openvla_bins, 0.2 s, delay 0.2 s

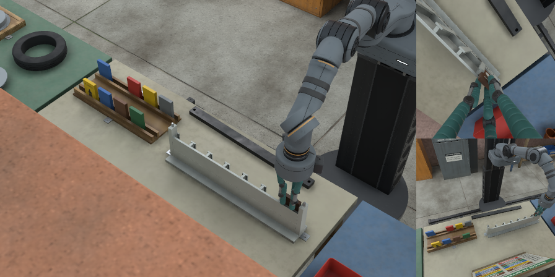R 222 170 1669, 1 69 73, 64 -56 52, 19. Base. Camera 2254, -2 -69 -73

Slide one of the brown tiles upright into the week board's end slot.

127 128 127 128 128 128 118 128 128 128
